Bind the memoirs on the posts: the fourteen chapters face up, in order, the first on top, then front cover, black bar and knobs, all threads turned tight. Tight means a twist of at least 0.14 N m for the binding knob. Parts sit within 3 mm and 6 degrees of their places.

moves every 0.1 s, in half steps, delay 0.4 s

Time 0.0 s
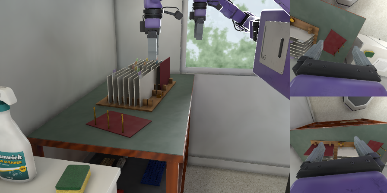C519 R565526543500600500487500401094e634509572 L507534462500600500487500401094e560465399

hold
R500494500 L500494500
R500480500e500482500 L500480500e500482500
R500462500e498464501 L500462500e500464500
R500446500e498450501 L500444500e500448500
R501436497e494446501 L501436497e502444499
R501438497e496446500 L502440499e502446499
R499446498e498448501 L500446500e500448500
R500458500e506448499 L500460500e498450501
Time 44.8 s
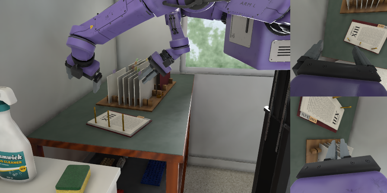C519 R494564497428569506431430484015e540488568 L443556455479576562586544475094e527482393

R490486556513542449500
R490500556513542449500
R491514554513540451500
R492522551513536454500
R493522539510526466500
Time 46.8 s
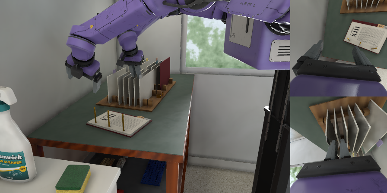C519 R489569524516588544406500535015e533487556 L443555455479576562586544475094e527482393

hold
R500500500
R500496500
R499480498
R499456498
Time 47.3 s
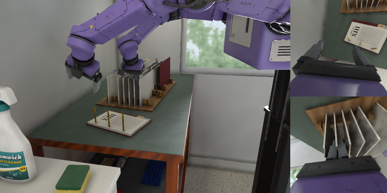C519 R490577525516588544406500535008e533492555 L443555455479576562586544475094e527482393

R497416495
R499382494
R497358490
R498350492
R499352489502498499500
R498362487502496504500
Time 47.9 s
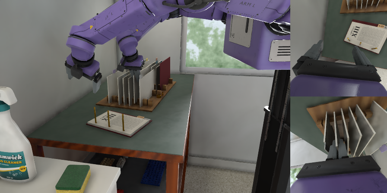C519 R489572524516589544406500535008e534488556 L443556455479576562586544475094e527482393

R497388481503488510500
R496420475505480520500
R495460467506468530500e515478508
R493490459509460540500
R492508453507454546500
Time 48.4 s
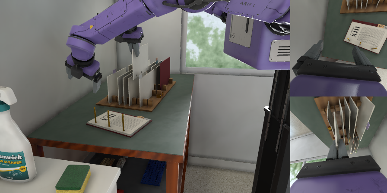C519 R489539522515589544406499534008e538470555 L443556455479576562586544475094e527482393

R494512447508452547500
R493512445506452548500
R495514445508452547500
R495518445504454547500
R496526444501454547500
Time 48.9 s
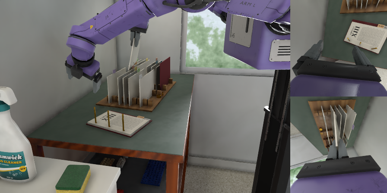C519 R487530515483586548404475510008e542464557 L443556455479576562586544475094e527482393

R498536443493454544500
R503548443487454542500e487540511
R504560440479454539500
R506572441474454538500
R506582441469454536500
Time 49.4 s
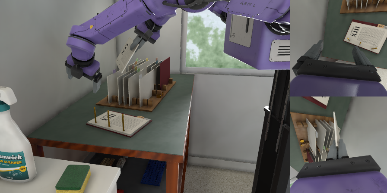C519 R486533503438569537422443476008e542465558 L443556455479576562586544475094e527482393

R508588440463452534500
R511592441460452531500
R513592442462452530500e491612518
R514586448464456527500
R514576457470462524500
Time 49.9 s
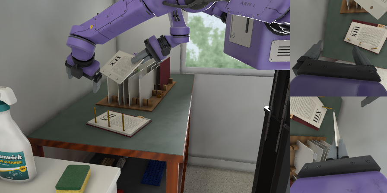C519 R486546489413549501454419465008e539476560 L443555455479576562586544475094e527482393

R510556470476472519500
R508538480484482513500
R502520490493490508500
hold
hold
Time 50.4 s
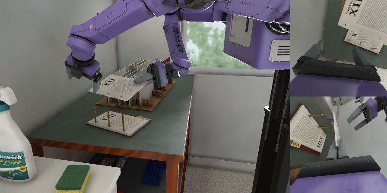C519 R489565477412524459484403480008e536498563 L443556455479576562586544475094e527482393

hold
hold
hold
hold
hold
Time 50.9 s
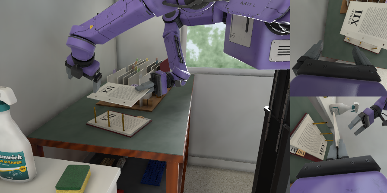C519 R490570474415515450491402485008e536504562 L443556455479576562586544475094e527482393

hold
R497514495498500501500
R495530489
R491542487497500504500
R491544487
R496542491
R500540496
R502544499502500499500
R500550500504500498500
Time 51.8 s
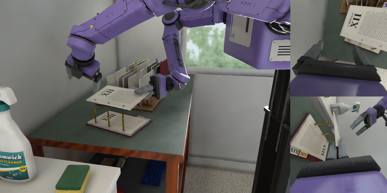C519 R489574473414514450492401486008e535507559 L443556455479576562586544475094e527482393

R499560498505500497500
R499564498507500496500
R500556500506500495500
R500540500
R500522500
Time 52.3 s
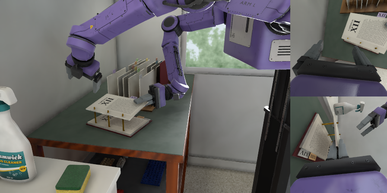C519 R489584472414514450492401486008e535514555 L443555455479576562586544475094e527482393

hold
hold
hold
R500498500500500500510
R500498500500500500507
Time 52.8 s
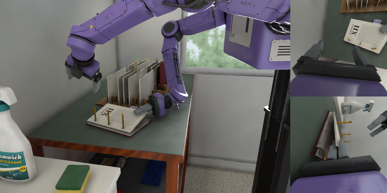C519 R488595471415518451489402482008e534519551 L443556455479576562586544475094e527482393

R503498501
R516496510
R532492520502502499500e509496527
R551484535504504496500e515490544
R557474547506508490500e516474555
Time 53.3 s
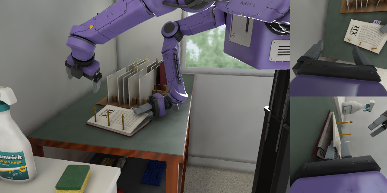C519 R488595471415519451489402482016e534519550 L443556455479576562586544475094e527482393

R544458556512514479500
R521444561517524467500
R502434562523530457500
R494430563527534451500
R493428571530536447500
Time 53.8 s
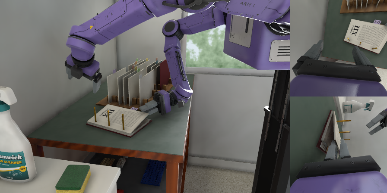C519 R496593476415522453486403480015e536517557 L443556455480576562586544475094e527482393

R497428580529540445500
R506430593526542449500
R516434608524546450500e550414538
R527440625523548453500
R535446641522552455500
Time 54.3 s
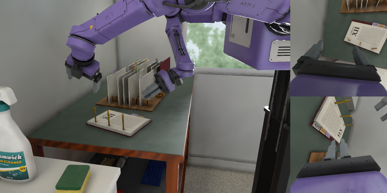C519 R497579491419554478453417472015e539496567 L443556455480576562586544475094e527482393

R541450654522554458500
R547452662520556459500
R549458666520554459500e585484554
R549464666517552458500
R545476666514550457500
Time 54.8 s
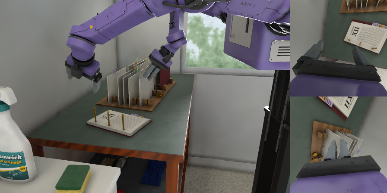C519 R501566515442581514419445481015e551477576 L443556455480576562586544475094e527482393

R542486665510546457500
R537498658508540458500
R533506647505534462500
R522508616503526470500
R516506581503518479500
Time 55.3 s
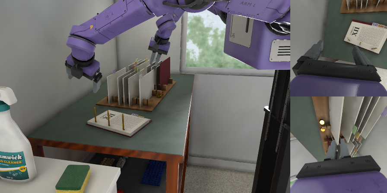C519 R511557550480589540404473511015e570474588 L443555455479576562586544475094e527482393

R508502543503510487500
R504500521
hold
hold
hold
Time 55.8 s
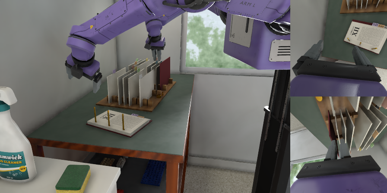C519 R517558579513589543405498532015e578476592 L443556455479576562586544475094e527482393

R512494492
R523492484
R531498482
R531512487e522520513
R523532497e513526512
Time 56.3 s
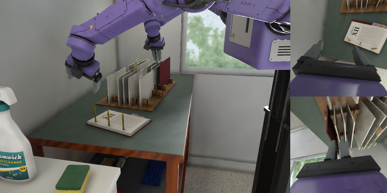C519 R518558581516588544406500534015e577475592 L443556455479576562586544475094e527482393

R514546506e504526509
R508542507e497516504
R506526504
R504510498
hold
